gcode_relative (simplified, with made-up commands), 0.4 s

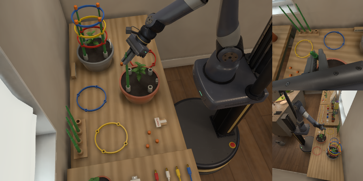R 527 -65 351, 66 22 -72, 32 -95 0, 8. Base. Camera 598 684 1213, -9 -55 -83, -98 17 -1

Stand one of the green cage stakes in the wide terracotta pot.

G91 G1 X-0.2 Y0.4 Z-19.0 A0.0 B0.0 C0.0 S0.4
